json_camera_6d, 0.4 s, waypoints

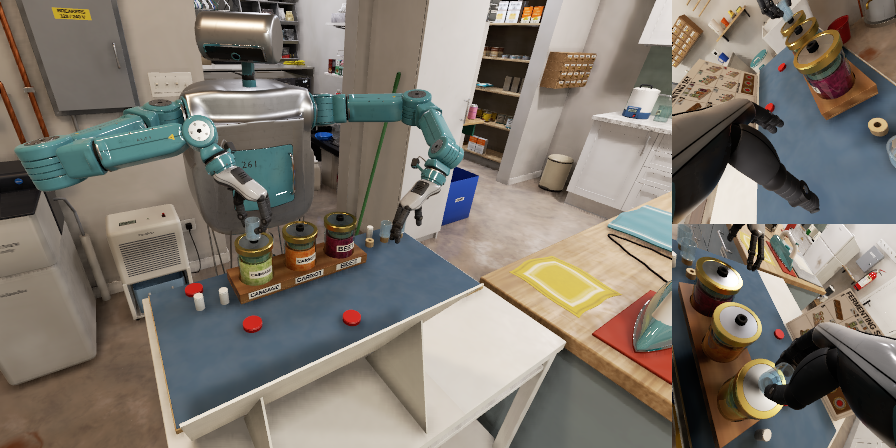R -190 1 790, -4 87 49, 91 24 -35, 25, tips 16 26 124, 21 66 125, 3 66 125. L 192 14 928, -5 87 49, 69 -32 65, 96, tips 15 13 123, 21 -106 124, 4 -107 125. Base. Camera 1480, 4 -87 -49
{"right": {"position": [-0.190, 0.001, 0.790], "rotation": [0.419, -0.428, 0.801, 0.907, 0.241, -0.346], "gripper": 0.025, "thumb": [0.016, 0.026, 0.124], "index": [0.021, 0.066, 0.125], "middle": [0.003, 0.066, 0.125]}, "left": {"position": [0.192, 0.014, 0.928], "rotation": [-0.720, -0.367, 0.589, 0.692, -0.321, 0.646], "gripper": 0.096, "thumb": [0.015, 0.013, 0.123], "index": [0.021, -0.106, 0.124], "middle": [0.004, -0.107, 0.125]}, "base": [0.000, 0.000, 0.000]}

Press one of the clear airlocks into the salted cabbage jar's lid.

{"right": {"position": [-0.190, -0.001, 0.789], "rotation": [0.419, -0.428, 0.801, 0.907, 0.242, -0.346], "gripper": 0.011, "thumb": [0.018, 0.049, 0.117], "index": [0.020, 0.051, 0.120], "middle": [0.004, 0.059, 0.122]}, "left": {"position": [0.192, 0.010, 0.930], "rotation": [-0.741, -0.357, 0.569, 0.670, -0.332, 0.664], "gripper": 0.096, "thumb": [0.015, 0.008, 0.124], "index": [0.021, -0.102, 0.125], "middle": [0.004, -0.104, 0.125]}, "base": [0.000, 0.000, 0.000]}
